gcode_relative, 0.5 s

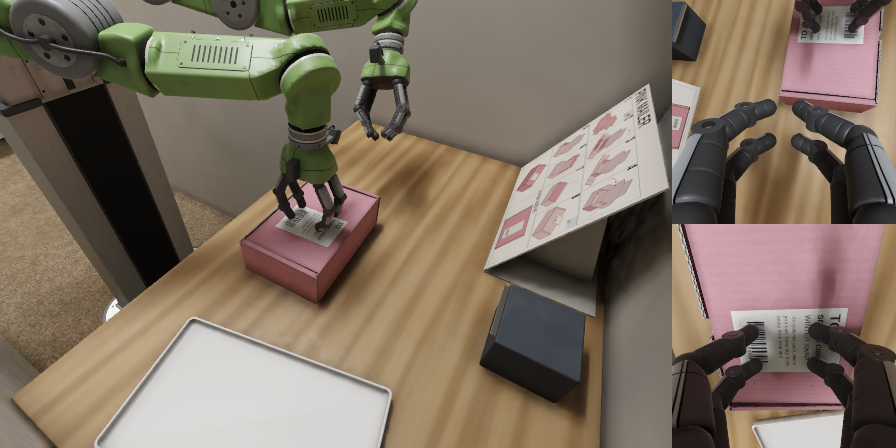R 544 36 898, -1 0 -100, 100 2 -1, 44, tips 18 -30 147, 18 30 147, -18 31 147, -18 -30 147. L 580 237 983, 25 -54 -80, -97 -15 -20, 13, tips 18 15 147, 18 -15 146, -18 -15 147, -18 15 147. Base. Camera 824 -358 1318, -36 64 -68, 86 52 3

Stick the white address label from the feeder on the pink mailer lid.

T1 G91 G1 X14.7 Y0.2 Z-15.2 A0.0 B0.0 C0.0 S43.8
T2 G91 G1 X-0.5 Y-0.2 Z0.4 A0.0 B0.0 C0.0 S13.5
